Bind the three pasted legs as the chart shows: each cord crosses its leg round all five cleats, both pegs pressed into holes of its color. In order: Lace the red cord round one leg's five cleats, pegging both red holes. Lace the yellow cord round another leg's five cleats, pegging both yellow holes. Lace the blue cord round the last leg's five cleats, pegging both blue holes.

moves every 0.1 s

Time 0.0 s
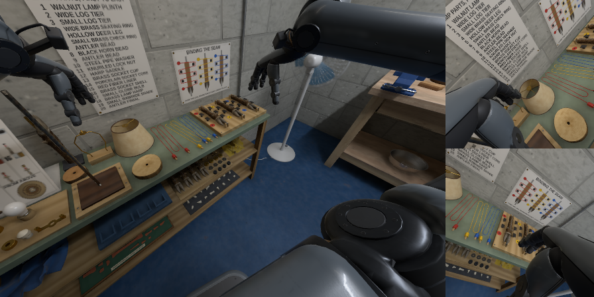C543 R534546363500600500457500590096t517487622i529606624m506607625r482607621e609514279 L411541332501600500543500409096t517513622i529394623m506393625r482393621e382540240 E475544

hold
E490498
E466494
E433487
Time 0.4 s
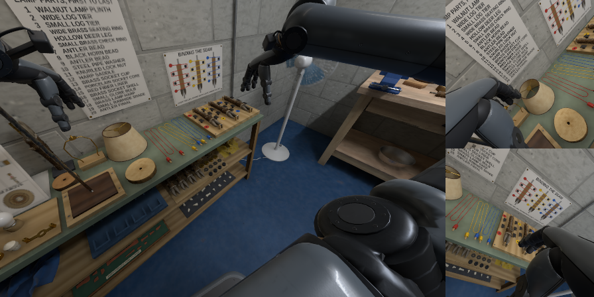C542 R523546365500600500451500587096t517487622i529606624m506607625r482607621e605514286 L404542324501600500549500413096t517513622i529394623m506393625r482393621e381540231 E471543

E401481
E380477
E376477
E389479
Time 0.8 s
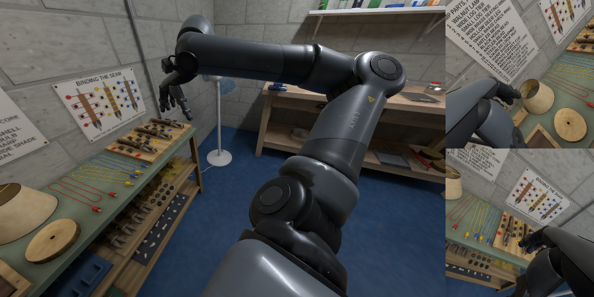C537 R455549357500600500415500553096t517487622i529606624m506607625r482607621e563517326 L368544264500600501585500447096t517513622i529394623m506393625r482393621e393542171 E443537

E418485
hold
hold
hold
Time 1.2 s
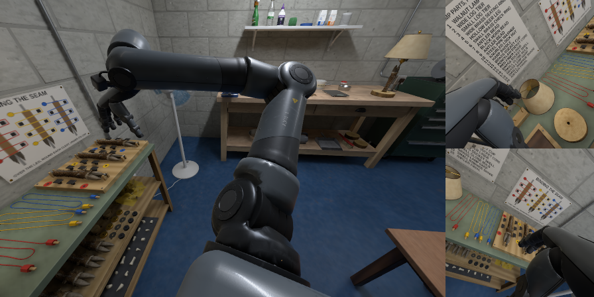C535 R427550343500600500406500534096t517487622i529606624m506607625r482607621e540518337 L363545234500600501594500466096t517513622i529394623m506393625r482393621e407543149 E430535

hold
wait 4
Lm500513500r500505501
Lm500539491r502527499
Li500501500m500557469r505559479
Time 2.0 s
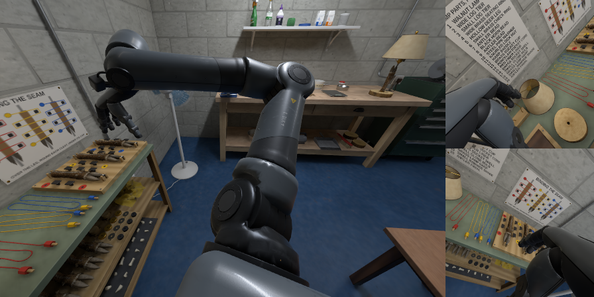C535 R427550343500600500406500533096t517487622i529606624m506607625r482607621e539518337 L363545233500600501594500467095t517513622i529394623m506409624r483402622e407543148 E430535

Lm500547455r504559453
Lm500524460r502536449
hold
Lr500501488
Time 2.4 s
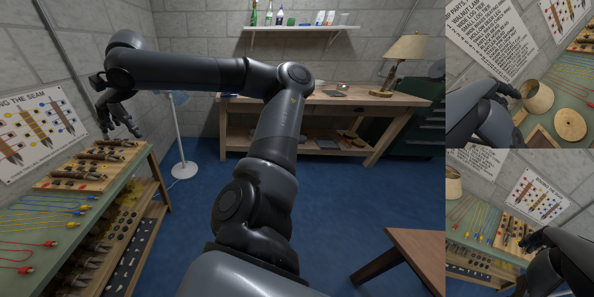C535 R427550343500600500406500533096t517487622i529606624m506607625r482607621e539518337 L363545233500600501594500467071t517513622i529395624m506456577r487460571e407543148 E430535

Lr500500496
hold
Rm500487500r500495501
Rm500461491r502473499
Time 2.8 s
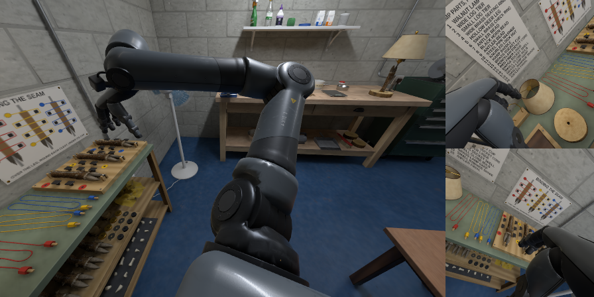C535 R427550343500600500406500533096t517487622i529606624m506599625r482604622e539518337 L363545233500600501594500467071t517513622i529395624m506456575r487460567e407543148 E430535

Ri500499500m500443469r505441478
Rm500453455r504441453
Rm500476460r502464448
hold
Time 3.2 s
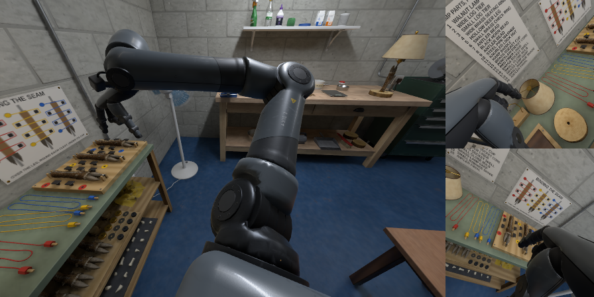C535 R427550343500600500406500533071t517487622i529605624m506545579r487540573e539518337 L363545233500600501594500467071t517513622i529395624m506456575r487460567e407543148 E430535

Rr500499490
Rr500500497
B500500499
B500500493
B500500483
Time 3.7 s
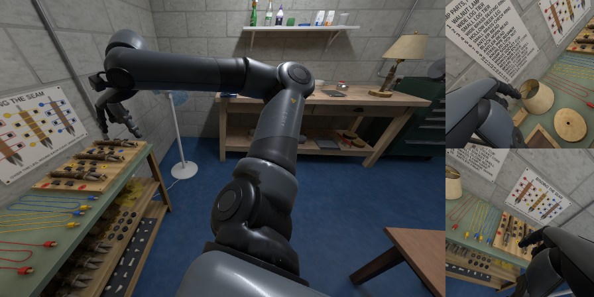C535 R427550343500600500406500533071t517487622i529605624m506544575r487540567e540518337 L363545233500600501594500467071t517513622i529395624m506456575r487460567e407543149 E430535

B500500471
R501500502 L501500502 B500500461
R502500502 B500500453
B500500445
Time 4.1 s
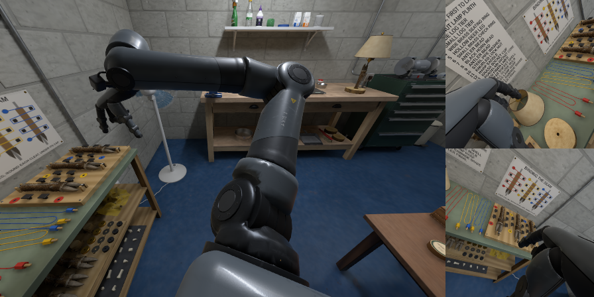C535 R427550343500600500406500533071t517487622i529605624m506544575r487540567e540518337 L363545234500600501594500467071t517513622i529395624m506456575r487460567e407543148 E430535

B500500439
L500499501 B500500433
B500500428
R501500501 L501500501 B500500423
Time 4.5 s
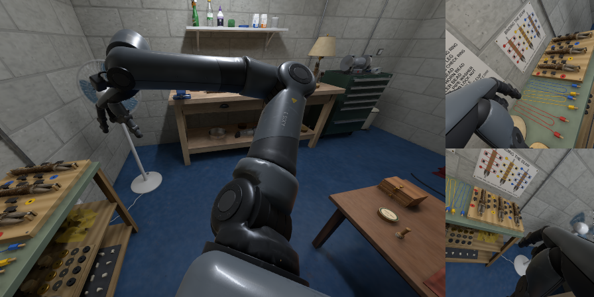C535 R427550343500600500406500533071t517487622i529605624m506544575r487540567e540518337 L363545234500600501594500467071t517513622i529395624m506456575r487460567e407543149 E430535

B500500419
B500500418
B500500418
B500500420
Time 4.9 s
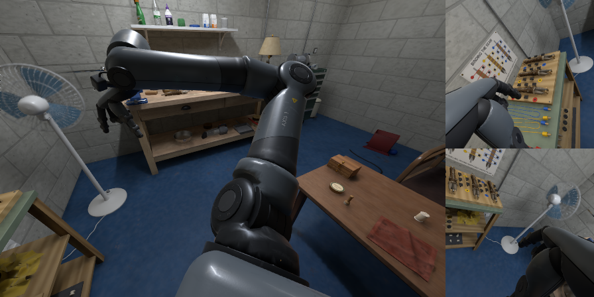C535 R427550343500600500406500533071t517487622i529605624m506544575r487540567e540517336 L363545234500600501594500467071t517513622i529395624m506456575r487460567e407543149 E430535

B500500422
B500500425
B500500431
R500500499 B500500437
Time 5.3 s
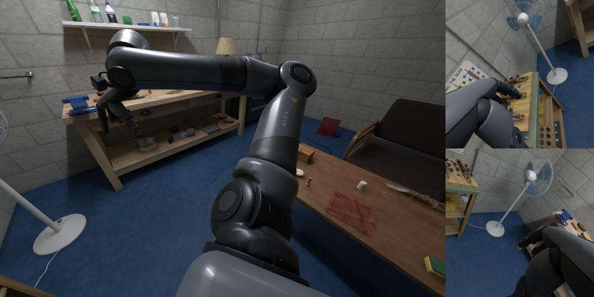C535 R427550343500600500406500533071t517487622i529605624m506544575r487540567e543517336 L363545234500600501594500467071t517513622i529395624m506456575r487460567e405543151 E430535

B500500444
B500500452
L500500499 B500500461
L500500498 B500500470
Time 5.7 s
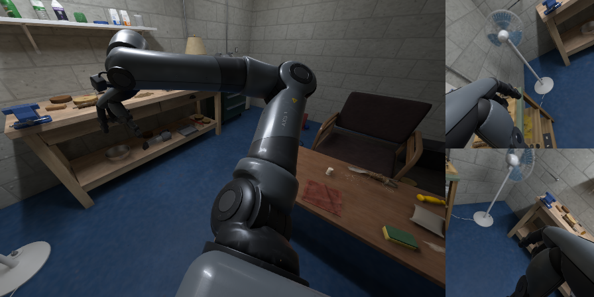C535 R427550343500600500406500533071t517487622i529605624m506544575r487540567e540517336 L363545234500600501594500467071t517513622i529395624m506456575r487460567e407543149 E430535

R499499499 B500500480
B500500490
R499500498 L499500498 B502500498
B507500500
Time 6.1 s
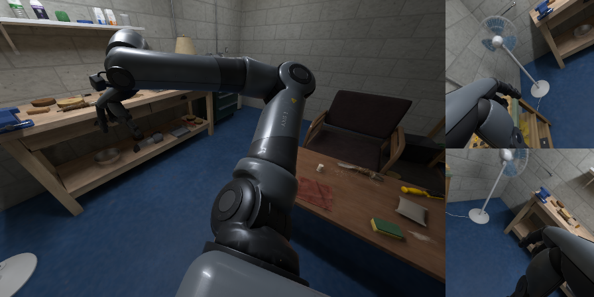C535 R427550343500600500406500533071t517487622i529605624m506544575r487540567e539518337 L363545234500600501594500467071t517513622i529395624m506456575r487460567e407543148 E430535

B515500501
R498501501 B523500500
B530500500
B536500500
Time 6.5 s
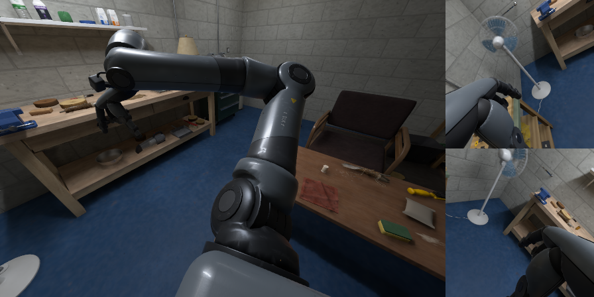C535 R427550343500600500406500533071t517487622i529605624m506544575r487540567e539518337 L363545233500600501594500467071t517513622i529395624m506456575r487460567e407543148 E430535

B543500500
B549500500
B554500500
B559500500
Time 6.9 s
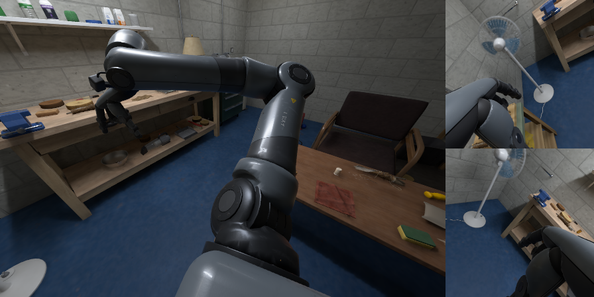C535 R427550343500600500406500533071t517487622i529605624m506544575r487540567e539518337 L363545233500600501594500467071t517513622i529395624m506456575r487460567e407543148 E430535

B563500500
B567500500
B569500500
B571500500
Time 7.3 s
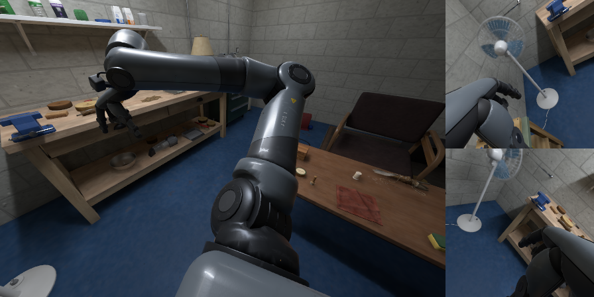C535 R427550343500600500406500533071t517487622i529605624m506544575r487540567e539518337 L363545233500600501594500467071t517513622i529395624m506456575r487460567e407543148 E430535

B572500500
B572500500
B571500500
B569500500
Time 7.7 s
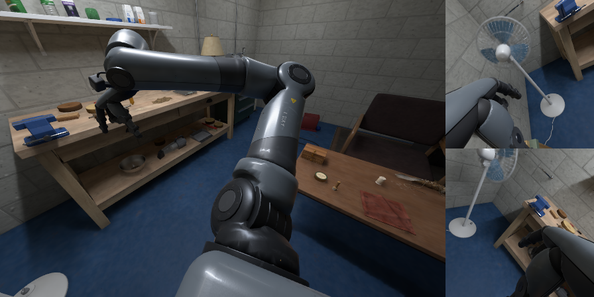C535 R427550343500600500406500533071t517487622i529605624m506544575r487540567e536518338 L363545233500600501594500467071t517513622i529395624m506456575r487460567e404543150 E430535

B568500500
B565500500
B561500500
B557500500
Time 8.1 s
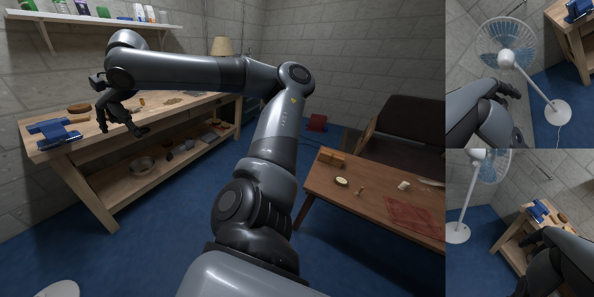C535 R427550343500600500406500533071t517487622i529605624m506544575r487540567e540518337 L363545233500600501594500467071t517513622i529395624m506456575r487460567e408543148 E430535

B552500500
B546500500
B540500500
B533500499
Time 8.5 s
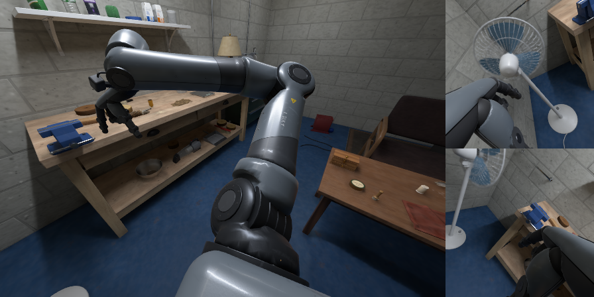C535 R427550343500600500406500533071t517487622i529605624m506544575r487540567e540518337 L363545233501600501594500467071t517513622i529395624m506456575r487460567e408543148 E430535

B526500499
B519500500
B511500500
B504500501
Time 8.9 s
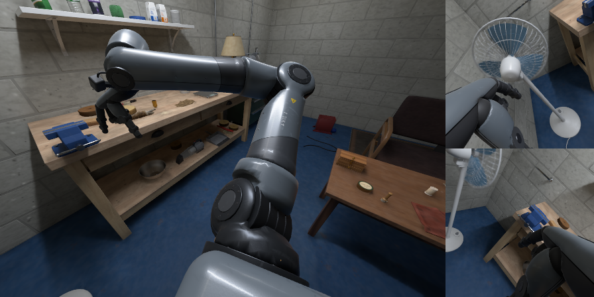C535 R427550343500600500406500533071t517487622i529605624m506544575r487540567e540518337 L363545233501600501594500467071t517513622i529395624m506456575r487460567e408543148 E430535

B501500505
B500500512
B500500522
R498500499 B500500531
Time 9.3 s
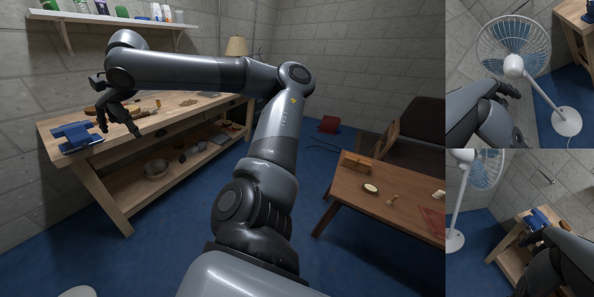C535 R427550343500600500406500533071t517487622i529605624m506544575r487540567e539518337 L363545233500600501594500467071t517513622i529395624m506456575r487460567e407543148 E430535

L499500498 B500500539
B499500545
R500500499 B500500552
B500500558
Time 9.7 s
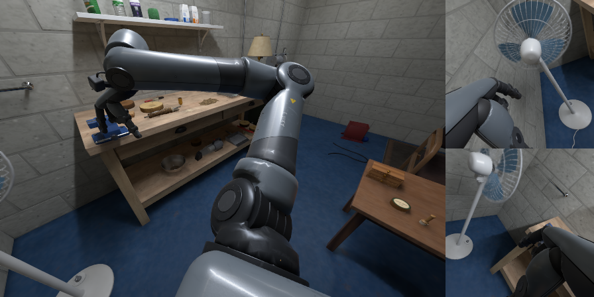C535 R426550343500600500406500533071t517487622i529605624m506544575r487540567e537518338 L363545233500600501594500467071t517513622i529395624m506456575r487460567e409543146 E430535

B500500564
B500500569
R500499499 L500500498 B500500574
B500500577
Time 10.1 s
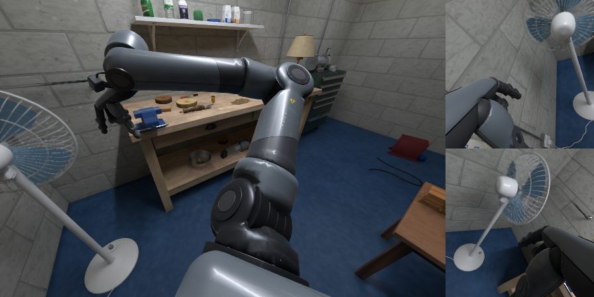C535 R426550342500600500406500533071t517487622i529605624m506544575r487540567e539518337 L363545233500600501594500467071t517513622i529395624m506456575r487460567e407543148 E430535

B500500580
B500500583
B500500584
B500500584
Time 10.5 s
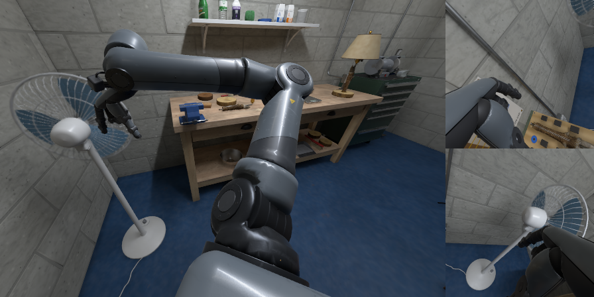C535 R426550342500600500406500533071t517487622i529605624m506544575r487540567e539518337 L363545233500600501594500467071t517513622i529395624m506456575r487460567e408543148 E430535

B500500583
B500500582
B500500580
B500500577
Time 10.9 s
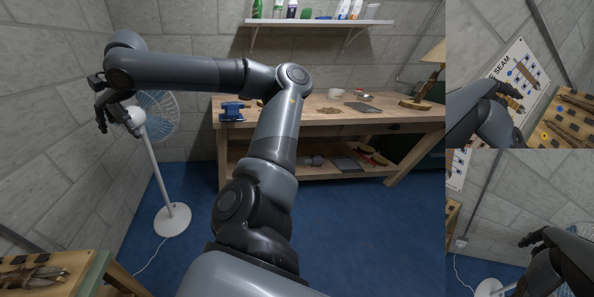C535 R426550342500600500406500533071t517487622i529605624m506544575r487540567e539518337 L363545233500600501594500467071t517513622i529395624m506456575r487460567e408543148 E430535

B500500573
B500500568
B500500562
L501499501 B500500555
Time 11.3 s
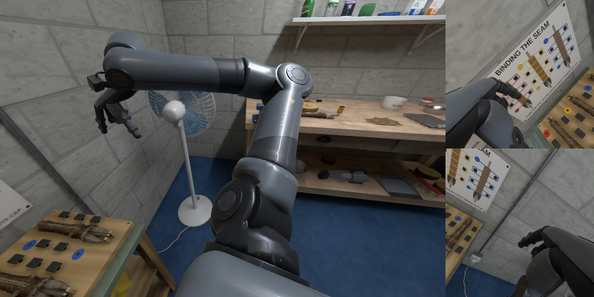C535 R426550342500600500406500533071t517487622i529605624m506544575r487540567e539518337 L363545233500600501594500467071t517513622i529395624m506456575r487460567e408543148 E430535

B500500549
B500500542
R501500501 B500500535
B500500526
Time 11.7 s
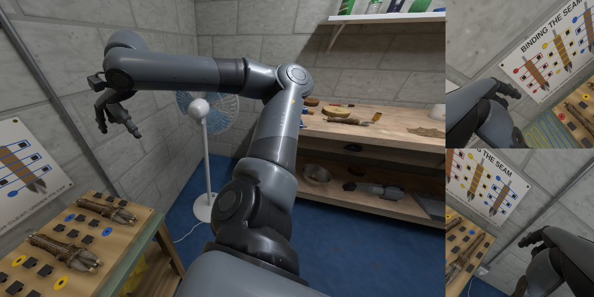C535 R426550343500600500406500533071t517487622i529605624m506544575r487540567e539518337 L363545233500600501594500467071t517513622i529395624m506456575r487460567e408543148 E430535

L501500501 B500500518
B500500510
R502500501 L500500502
hold
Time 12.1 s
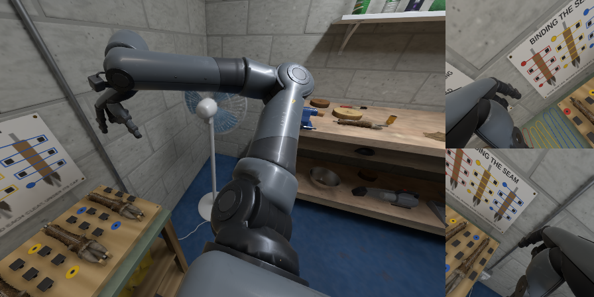C535 R427550343500600500406500533071t517487622i529605624m506544575r487540567e539518337 L363545233500600501594500467071t517513622i529395624m506456575r487460567e407543148 E430535

hold
hold
E501500
E513501
E538502
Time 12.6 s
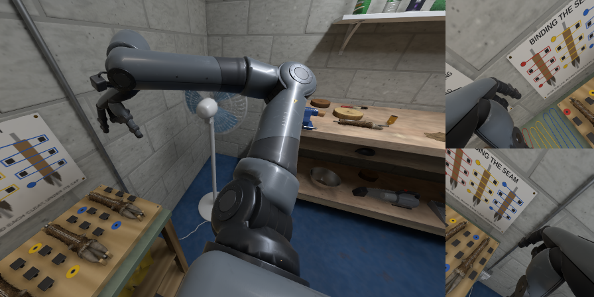C535 R427550343500600500406500534071t517487622i529605624m506544575r487540567e540518337 L363545234500600501594500466071t517513622i529395624m506456575r487460567e407543149 E430535

E571505
E604507
E629509
E645510
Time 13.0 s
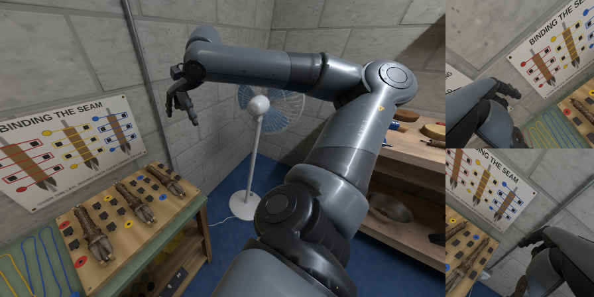C536 R478549363500600500426500567071t517487622i529605624m506544575r487540567e580517314 L377544287501600501574500433071t517513622i529395624m506456575r487460567e386543191 E453537

E649511
E642510
R499500500 E623509
E595507
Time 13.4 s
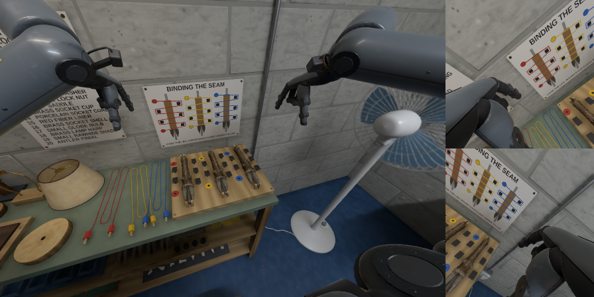C539 R563548352500600500478500598071t517487622i529605624m506544575r487540567e618516253 L437543348501600500522500402071t517513622i529395624m506456575r487460567e388542265 E488539

E559504
hold
hold
hold
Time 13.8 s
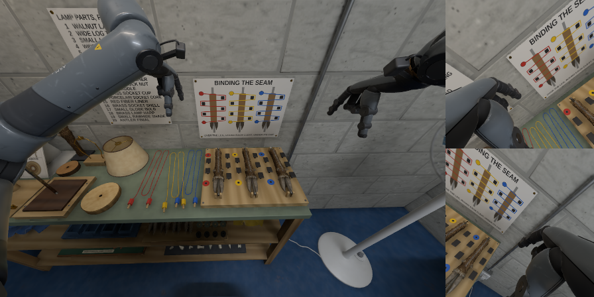C540 R588548337500600500498500600071t517487622i529605624m506544575r487540567e621516229 L463543359501600500502500400071t517513622i529395624m506456575r487460567e399541288 E500540

hold
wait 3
L499501499
L498505499499503500500
L496510498497506501500e498509499
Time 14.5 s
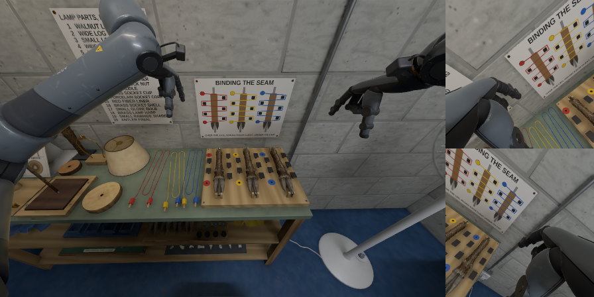C540 R588548337500600500499500600071t517487622i529605624m506544575r487540567e621516229 L463544359500600499498499400071t517513622i529395624m506456575r487460567e398542287 E500540

L493516497495509501500e498515499
L490522495494513501500e494520497
L487526494493516502500e493523493
L484530492493518501500e492525491
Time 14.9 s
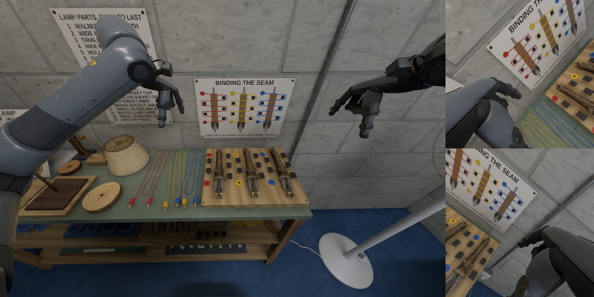C540 R588548337500600500499500600071t517487622i529605624m506544575r487540567e621516229 L459553357498600491481491402071t517513622i529395624m506456575r487460567e396550286 E500540

L481533490493520500500e491531487
L478536488494522499500e490534483
L475537487495524499500e490533480
R500500499 L472538485497524498500e489532476
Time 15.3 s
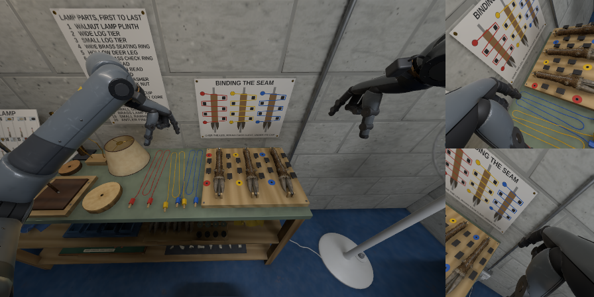C540 R588548337500600500499500600071t517487622i529605624m506544575r487540567e622516229 L448570351494599484446483417071t517513622i529395624m506456575r487460567e392564278 E500540

L470537483499524497500e489531472
L468537481500523497500e491531470
L467535480502522496500e492528468
L467533480503520496500e493524467
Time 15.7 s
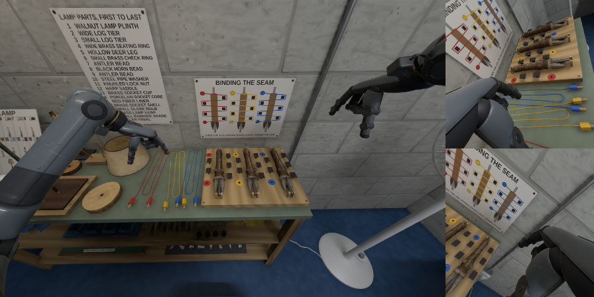C540 R588547337500600500499500600071t517487622i529605624m506544575r487540567e621516229 L434586342495599488421489439071t517513622i529395624m506456575r487460567e388577265 E500540

L469530480504518497500e494520467
L470527480505516497500
L472524480506514497500
L476520482506511498500
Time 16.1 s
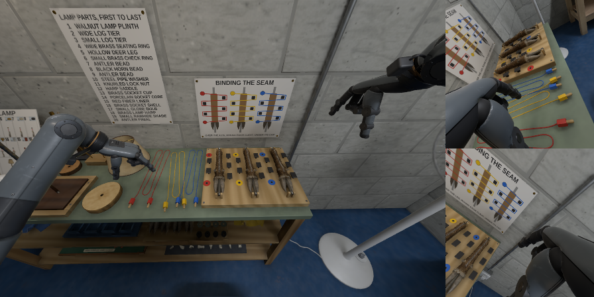C540 R588548337500600500499500600071t517487622i529605624m506544575r487540567e621516229 L421598334499600498409498458071t517513622i529395624m506456575r487460567e385585250 E500540

L479516484505509499500
R501500500 L483512487504507500500
L488509491503505500500e498501486
L492505494502503500500
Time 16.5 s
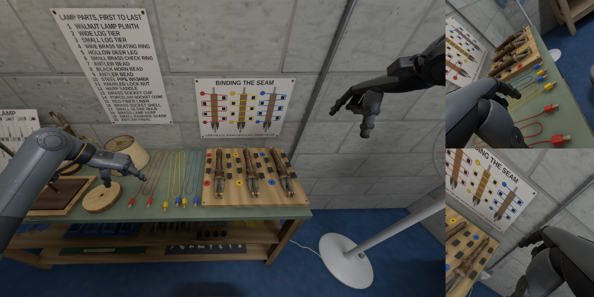C540 R588548337500600500499500600071t517487622i529605624m506544575r487540567e621516229 L415602330499600505406501466071t517513622i529395624m506456575r487460567e385588241 E500540

hold
L500500499500501500500
hold
R499500500 L500500500
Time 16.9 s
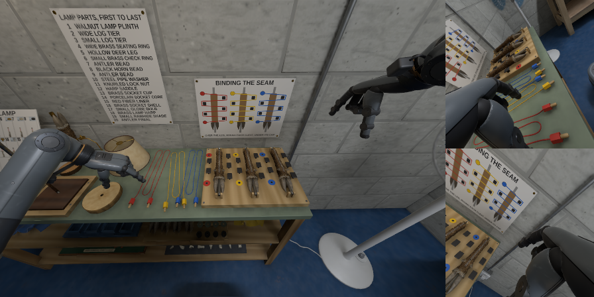C540 R588548337500600500499500600071t517487622i529605624m506544575r487540567e621516229 L414603329500600505405501468071t517513622i529395624m506456575r487460567e384588240 E500540

R499500500t500501500i500497501 Lt500499500i500503501
R495503500500497500500t500506502i499488502 L499504500t500494502i499512502
R489508501500493500500t500512502i498484499 L500508500t500488502i499516499
R480514502500489500500t500514501i499487497 L500514500t500486501i499513497
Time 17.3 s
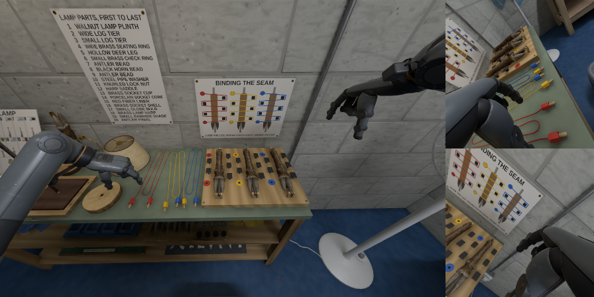C540 R585550337500600500492500600055t517496624i528591624m506544575r487540567e622516230 L414605329500600505405501468055t517504624i528409624m506456575r487460567e385588240 E500540

R472519503500485500500t500510500i499490491 L500520500t500490500i499511491
R468522503500482500500t500508495i499489486 L500523500t500492495i499511486
R467522503500481500500t500511487i499489488 L500523500t500489487i499511488
R468523502500482500500t500512485i499490493 L500519500t500488485i499510493
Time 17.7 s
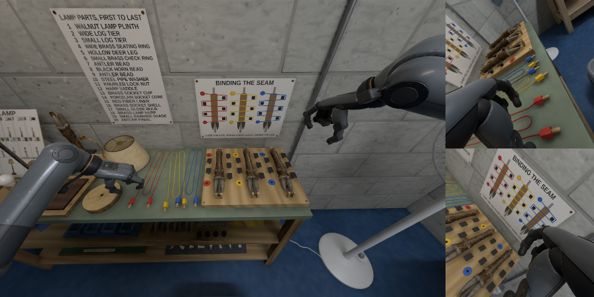C540 R571559338501600500466500594033t517510616i527577610m506544575r487540567e625522237 L414615329500600505405501468033t517490616i527424610m506456575r487460567e386591237 E500540

R468523502500482500500t500510488i499490498 L500514500t500490488i499510498
R467522503500482501500t500510494i499489499 L500508500t500490494i499511499
R468522503500482501500t500510498i499488500 Lt500490498i499511500
R468522503500482500500t500512500i499495500 Lt500488500i500505500
